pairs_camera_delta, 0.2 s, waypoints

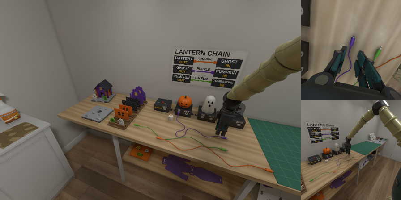R 439 193 773, 0 87 50, -37 46 -81, 33. Base. Camera 613, 0 -87 -49

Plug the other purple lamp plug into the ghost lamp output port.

position x=+9 y=+15 z=+8 grip=-8 | base forward=+0 left=+0 turn_left=+0.0
